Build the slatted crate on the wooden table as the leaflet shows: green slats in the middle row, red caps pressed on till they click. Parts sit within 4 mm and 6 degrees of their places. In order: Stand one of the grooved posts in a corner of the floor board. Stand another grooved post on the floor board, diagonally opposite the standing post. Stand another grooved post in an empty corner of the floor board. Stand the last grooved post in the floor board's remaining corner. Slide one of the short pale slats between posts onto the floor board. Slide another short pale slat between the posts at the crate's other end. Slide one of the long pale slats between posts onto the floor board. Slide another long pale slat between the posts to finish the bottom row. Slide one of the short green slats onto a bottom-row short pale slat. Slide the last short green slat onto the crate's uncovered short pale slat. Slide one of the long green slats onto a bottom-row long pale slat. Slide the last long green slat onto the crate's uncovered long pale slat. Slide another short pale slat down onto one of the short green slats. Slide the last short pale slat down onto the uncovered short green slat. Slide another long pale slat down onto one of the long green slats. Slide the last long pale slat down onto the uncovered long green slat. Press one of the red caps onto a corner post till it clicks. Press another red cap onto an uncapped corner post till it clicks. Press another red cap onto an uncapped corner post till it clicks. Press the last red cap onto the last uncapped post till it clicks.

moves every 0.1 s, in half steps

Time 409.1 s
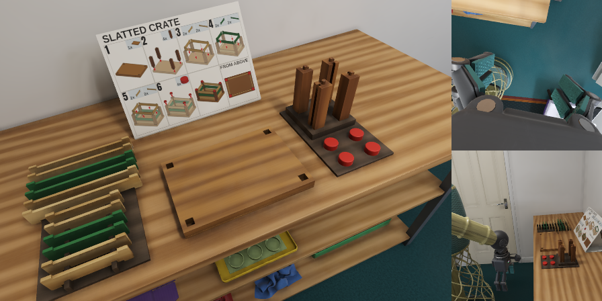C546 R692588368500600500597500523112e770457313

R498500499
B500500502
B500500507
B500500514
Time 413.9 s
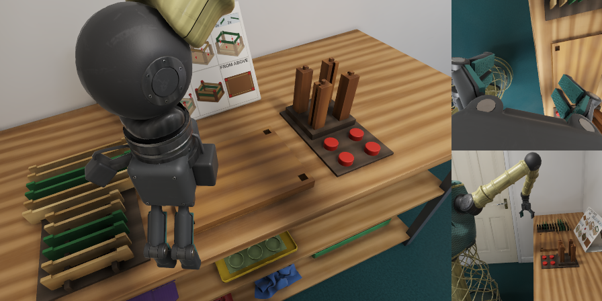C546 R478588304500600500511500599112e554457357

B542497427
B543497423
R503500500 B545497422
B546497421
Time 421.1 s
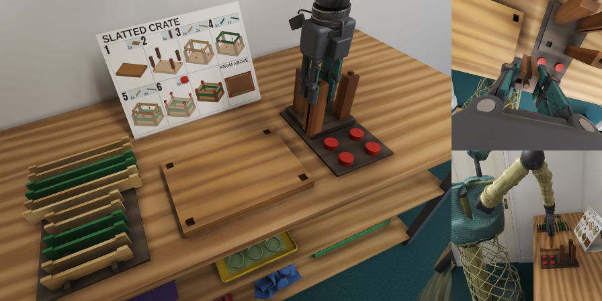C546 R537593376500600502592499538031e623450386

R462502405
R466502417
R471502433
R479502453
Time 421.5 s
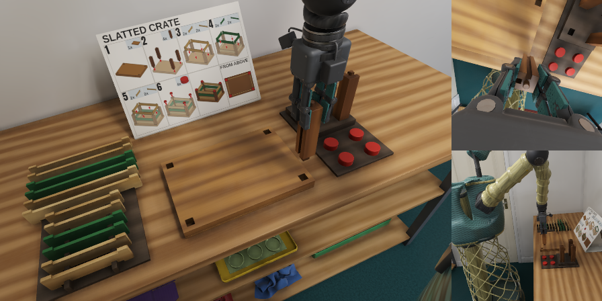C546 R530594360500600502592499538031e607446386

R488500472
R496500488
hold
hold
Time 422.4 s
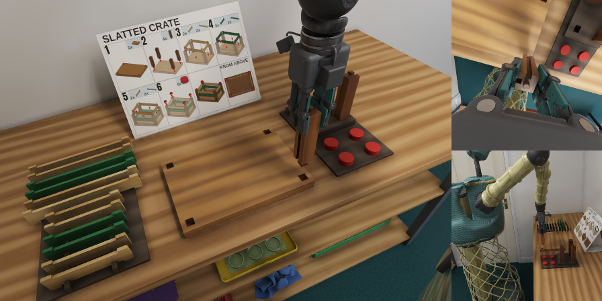C546 R529594357500600501592500538031e603446386

R503518492
R504528491499500502500
R505536489
R505534493499500502500
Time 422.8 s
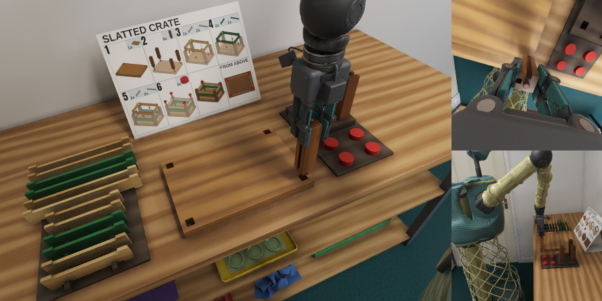C546 R531601355499600500592501539031e600450389

R502528497
R498524499
R498524499
R498522499
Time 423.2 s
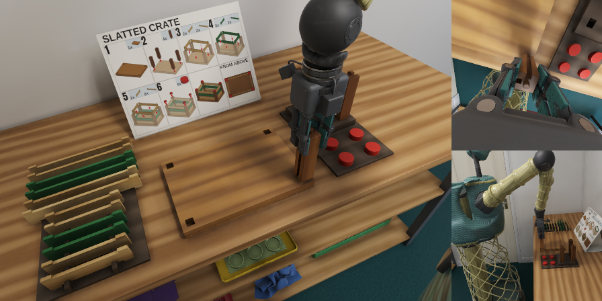C546 R531607355499600500592501539031e597454392

R498516499
R498508499
hold
hold
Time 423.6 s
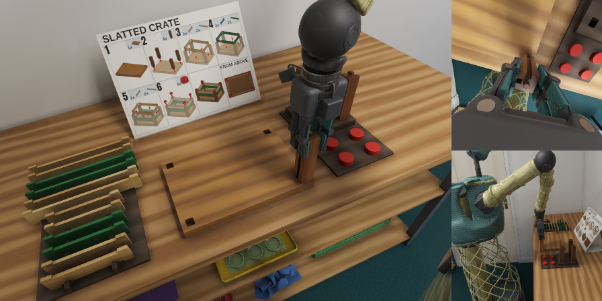C546 R531608355499600500592501539031e595456393

hold
R500504500499500502523
hold
hold
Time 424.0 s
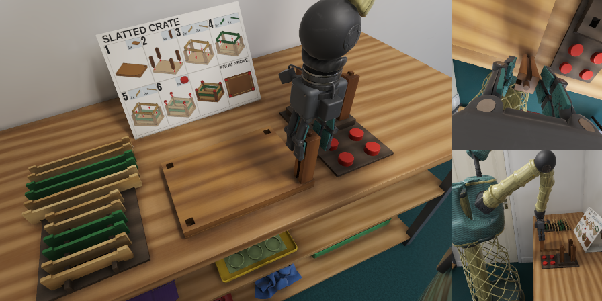C546 R531609355499600500592501539055e596456393

hold
R500498497
hold
hold
hold
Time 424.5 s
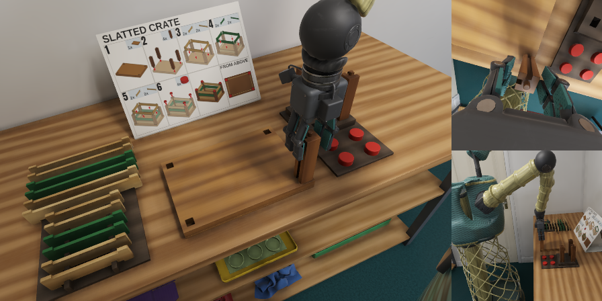C546 R531609355498600500592502539055e596456393

R500488500
R500470500
R498446499
R502428501e548450467
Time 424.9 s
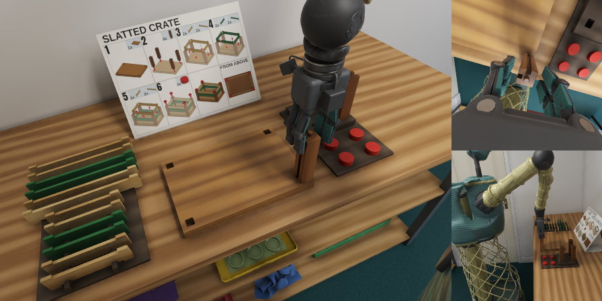C546 R531602355498600500592502539055e599451390

R515426523e577458467
R533440548e598474469
R548468568e601496478
R555492581501500498500e597516488
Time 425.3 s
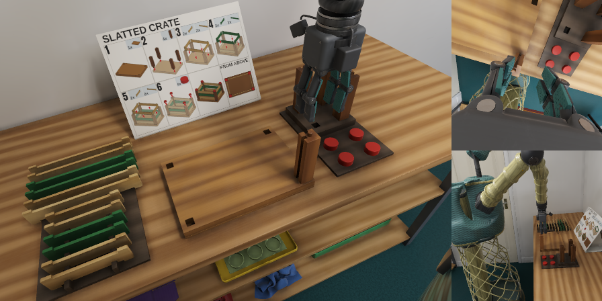C546 R537589364498600500592502539055e620445383

R556504586
R558508588
R558510588
R558510588502500497500
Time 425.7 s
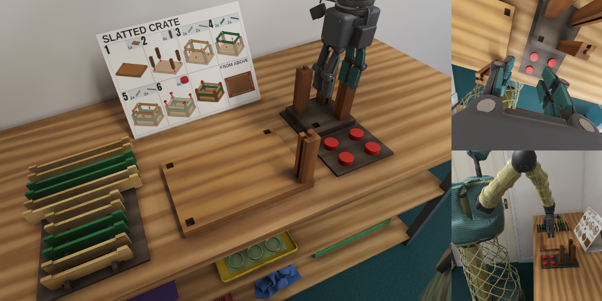C546 R550591383498600500592502539055e640452381

R558512588
R556510584
R550510572
R542508559
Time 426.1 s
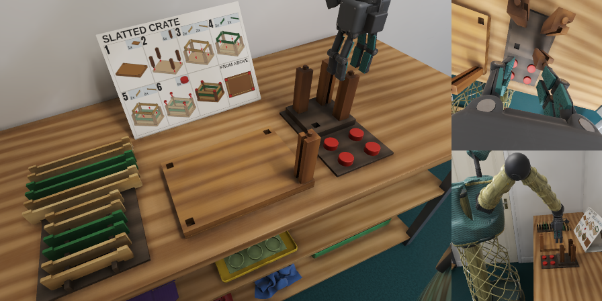C546 R561593401498600500592501539055e653458379

R527506541
R514502525
R507500510
hold
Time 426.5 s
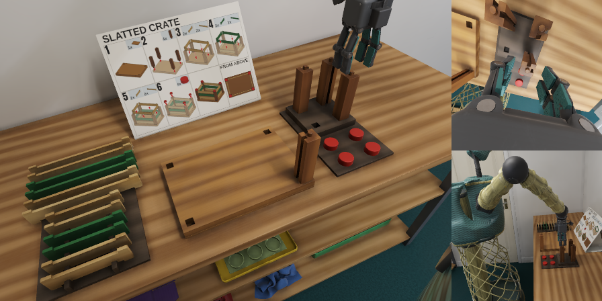C546 R566594407499600500592501539055e656461378

hold
hold
hold
R500508500
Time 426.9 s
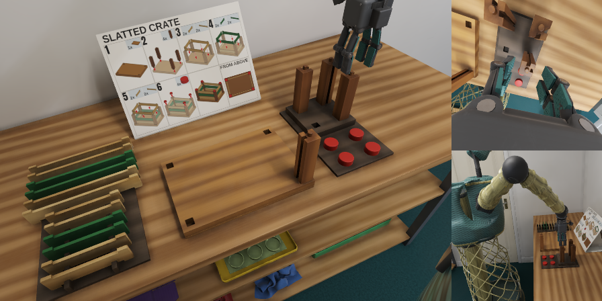C546 R566594407499600501592500539055e656461378

R500518500
R498532499
R498542499
R500546500
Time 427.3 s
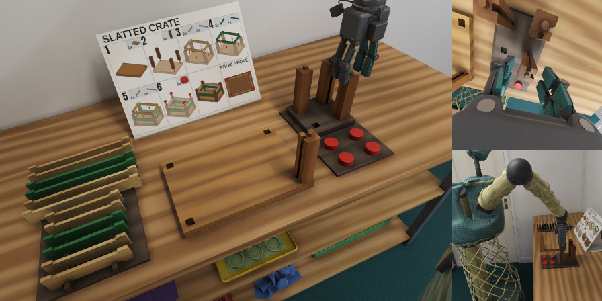C546 R566602407500600501592500539055e653463381

R500540500500500500500
R498528499
R498516499
R498508499
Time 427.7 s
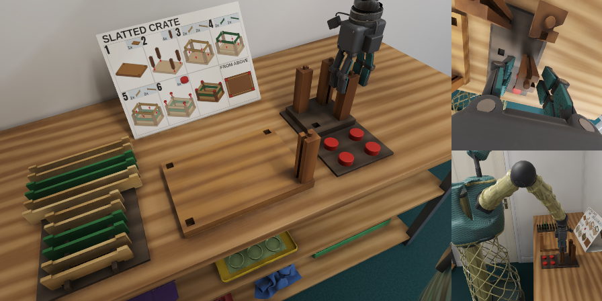C546 R566608408500600500592500539055e650466384

hold
hold
R500498497500500500460
R500498497500500500460
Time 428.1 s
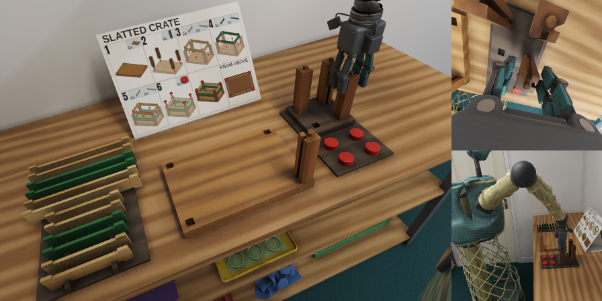C546 R566608407500600500592500539043e650466385

R498500499500500500460
R500500500500500500468
hold
hold
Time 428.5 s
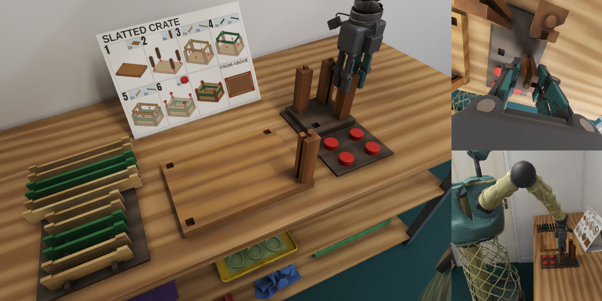C546 R566608407499600500592500539031e650466384

R498486499
R498470499
R492444497
R481426492501506498500
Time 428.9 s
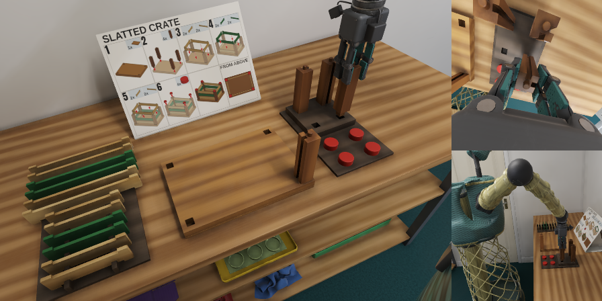C546 R565599407499600501592500538031e653464382

R453442484500518497500
R422470475498530499500e420458517
R405490472498536499500
R403496471500538500500
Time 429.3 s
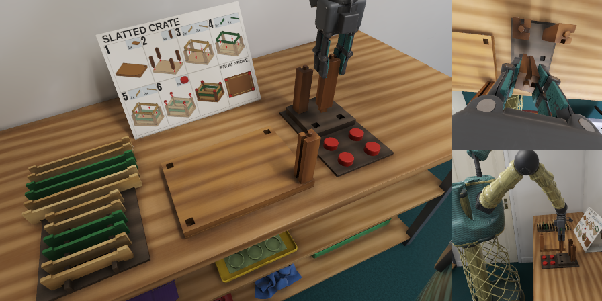C546 R548593402501600500599499516031e637454384

R407500469500538503500
R408500467500536503500
R404500469499536502500
R403500471499538502500e392482504
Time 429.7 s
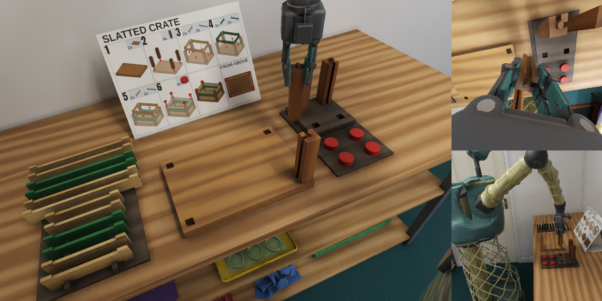C546 R527593395501600500599499487031e614449387

R404500469499538502500e392482500
R407498469499538502500e395486497
R404498469500538503500
R404500469500536503500
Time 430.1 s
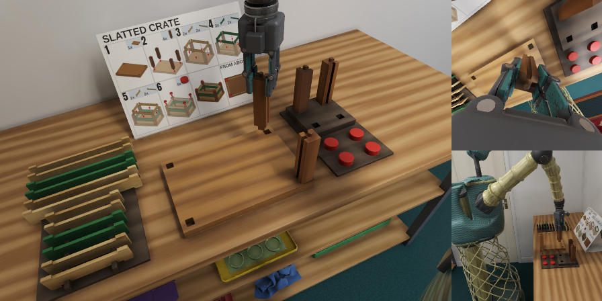C546 R506593388501600500591500460031e589446386

R406502470500536500500
R406500470499538502500e402496480
R406500470499538502500
R406498470502536501500
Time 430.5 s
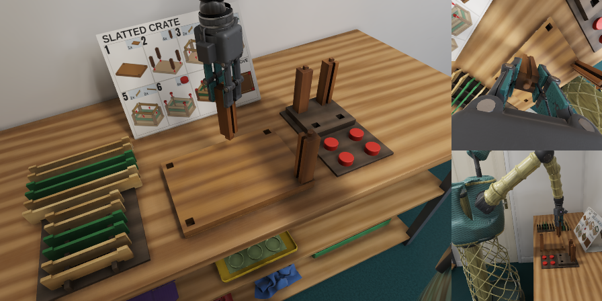C546 R486594382501600500576499435031e567445382

R406500470502536501500
R406500470499536502500e413504468
R406500470499536502500e415504464
R410500471502536501500
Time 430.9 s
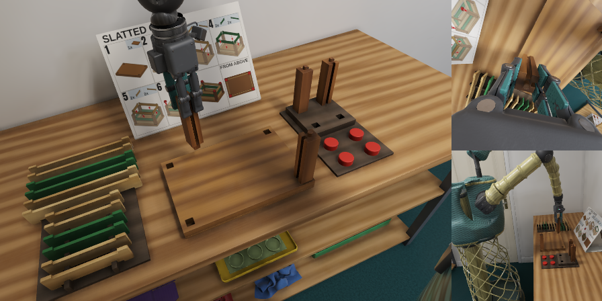C546 R465594375500600500555499417031e547446375

R422500475502532501500
R436498479499526502500
R456498486499516502500
R474500492502510501500
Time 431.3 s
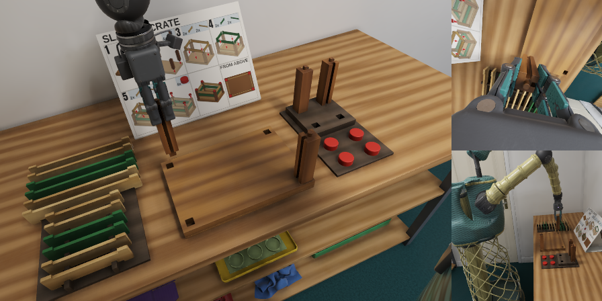C546 R452594371500600500540500408031e536448370

R488500496
hold
hold
hold
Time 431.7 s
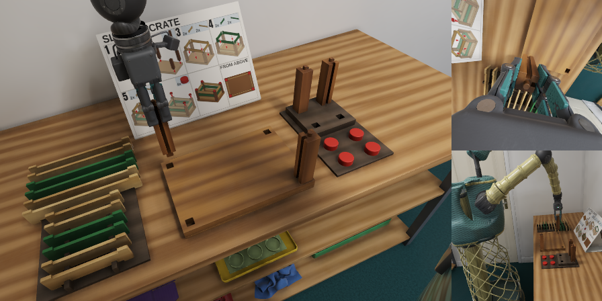C546 R451594371500600500539500408031e534448369

hold
hold
R497508498
R494520498e484512498
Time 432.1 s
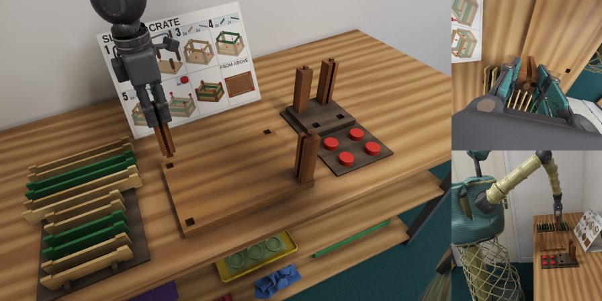C546 R451595371500600500539500408031e533449369

R491530499e478518499
R491534496e477522501
R493534495e480522501
R498528499e484518501
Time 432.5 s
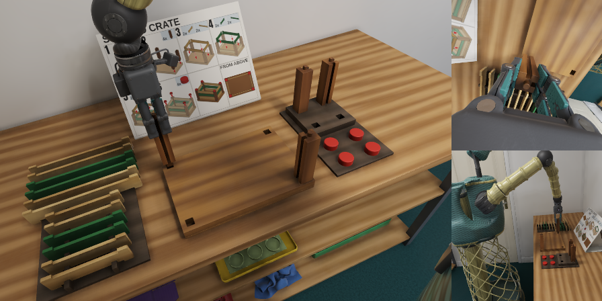C546 R449603370500600500539500408031e529453369

R500524500e487514501
R501524498e487514501
R501524498e489514502
R500516500e492512501
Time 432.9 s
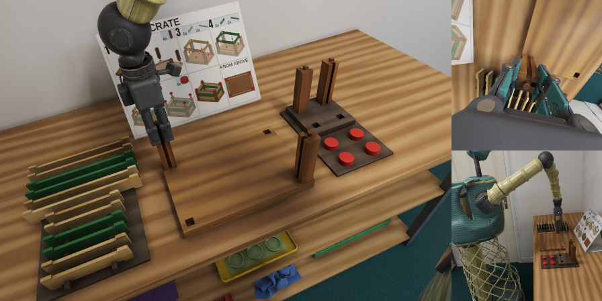C546 R449608370500600500539501408031e526457369

R500508500e494508501
Re498502499
hold
hold
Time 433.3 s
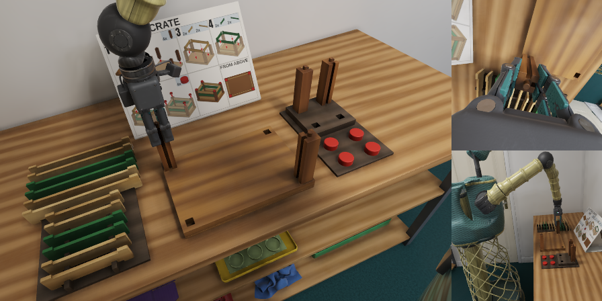C546 R449608370500600501539501408031e526457369

R500504500498500499523
hold
hold
hold
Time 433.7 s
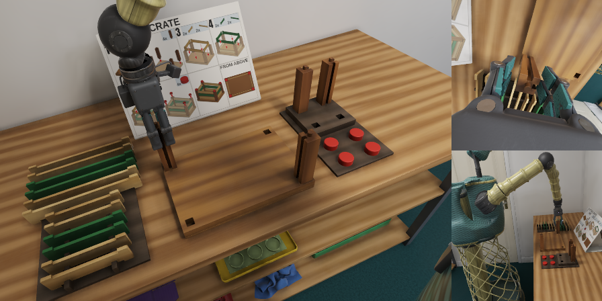C546 R449609370500600500539500408055e526458370

R501500498
hold
hold
hold
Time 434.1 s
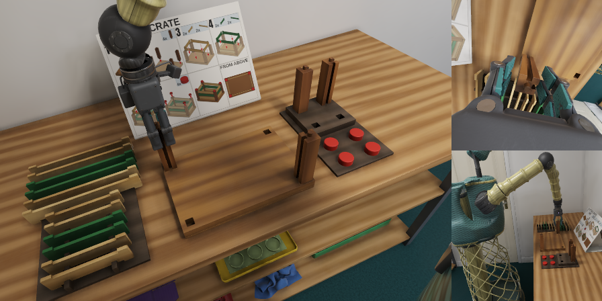C546 R449609370500600500539500408055e526458370

R500484500
R500466500
R500440500e524460490
R504420501500498500500
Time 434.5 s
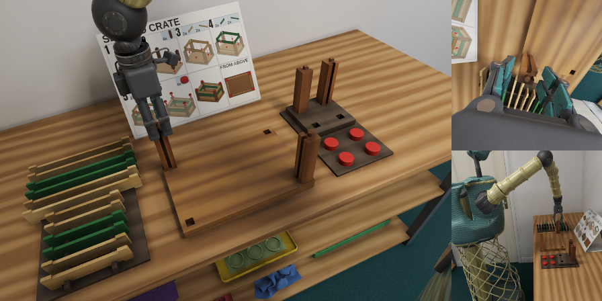C546 R449599370500600500539500408055e529453369

R530426514500488500500
R560446530500476500500
R580474542500466500500e587482537
R590496546500462500500e586494541
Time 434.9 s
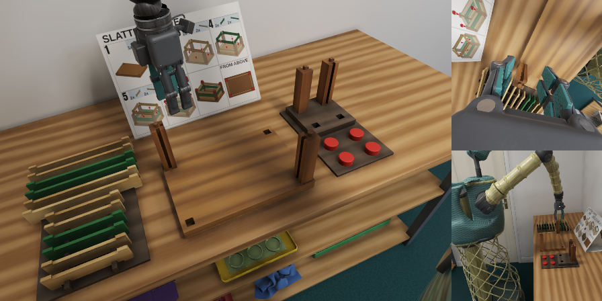C546 R463590377499600500557501418055e545446374

R591504545498462499500e589502544
R591504545498462499500e592506540
R593504546501462498500
R594504547501464498500
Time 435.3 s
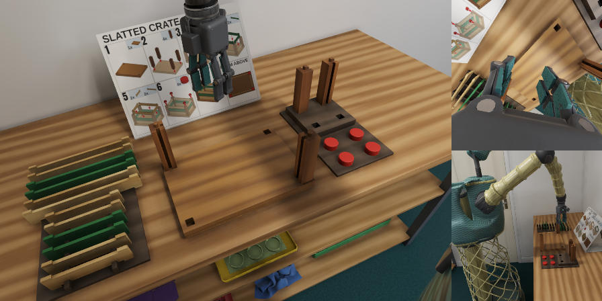C546 R484591388500600500578500438055e566446383

R590502546500464500500
R590504546500462500500e598514525
R593504546501462498500
R591502545501462498500
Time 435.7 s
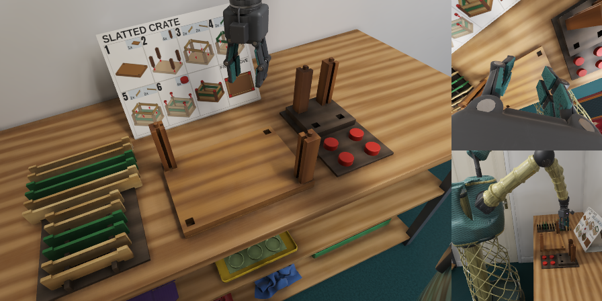C546 R504591398499600500593501463055e589450389

R591504545501462498500
R591504547501464498500e597522508
R591504547501464498500e596522502
R591504545501462498500e597524498
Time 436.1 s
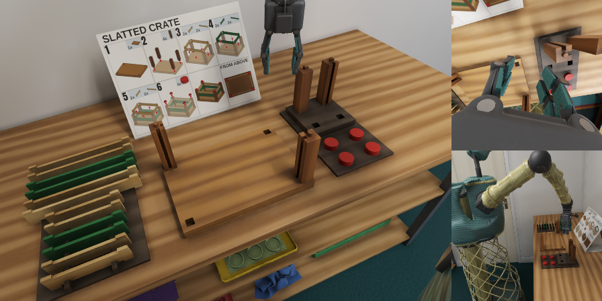C546 R525592409500600500600500492055e612455391

R591502545501462498500e597528495
R591502545501462498500e596530492
R590504546501464498500e594532488
R588504545501464498500e589532485
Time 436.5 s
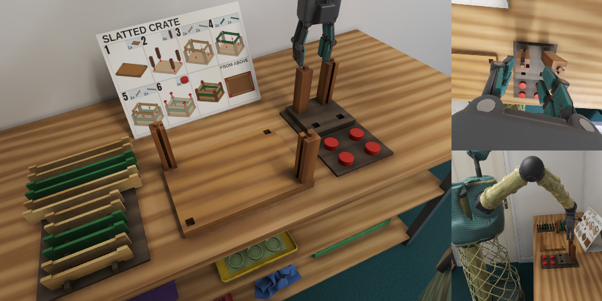C546 R545593419500600500598500521055e635462389

R577502540501468498500e576528483
R563500532501474498500e559524486
R541500522501482498500e540516489
R525500513501490498500
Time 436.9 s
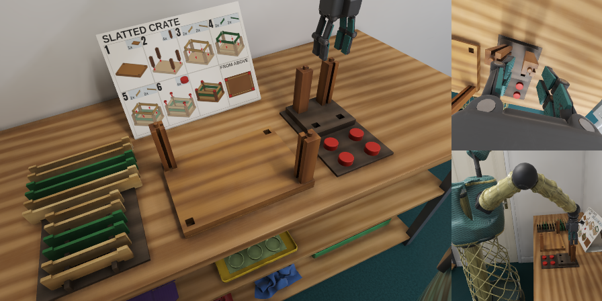C546 R558594425500600500593500538055e649468386

hold
R502498501
hold
R498498499
hold
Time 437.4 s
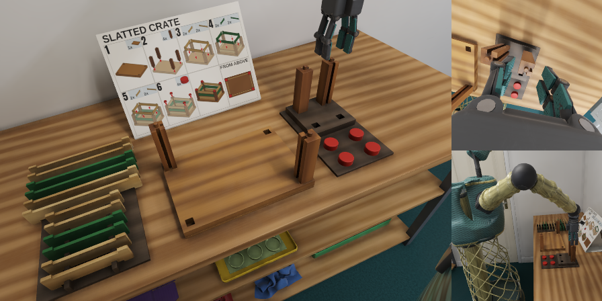C546 R559594426500600501592500538055e650469385

R498500499500498500500
hold
hold
R498506499
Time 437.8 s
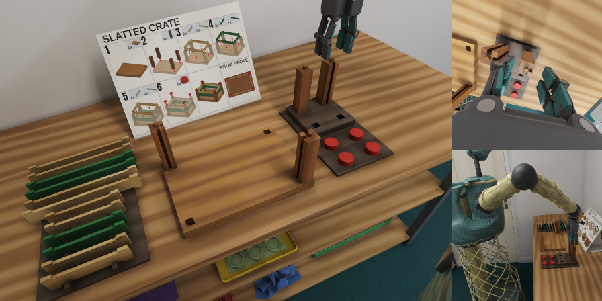C546 R559594426500600501592500539055e650469385

R498516499
R497530500
R497542500
R500546500
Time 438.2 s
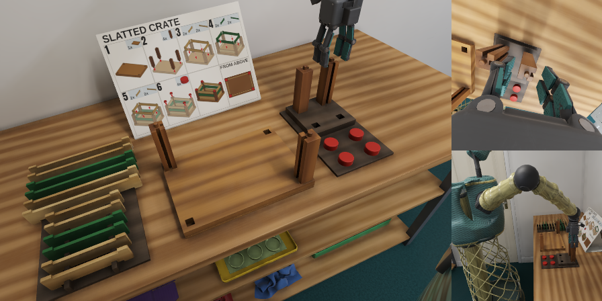C546 R558600426500600500592500539055e647471388

R500540500
R500528497
R500516497
R498506499
